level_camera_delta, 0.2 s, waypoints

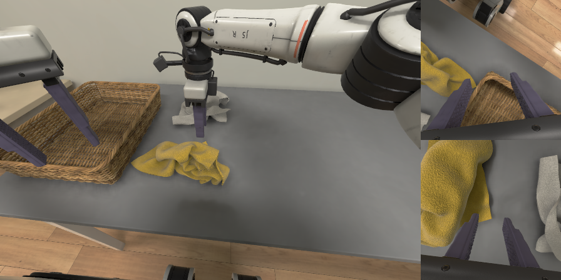R -28 316 362, 0 100 0, 10 0 100, 44. L -253 200 177, 0 100 0, -82 0 -57, 70. Base. Head 6 46. Camera 1171, 0 72 70, 100 0 0

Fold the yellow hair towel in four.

R498508500500501500500 L500500500 B500500500
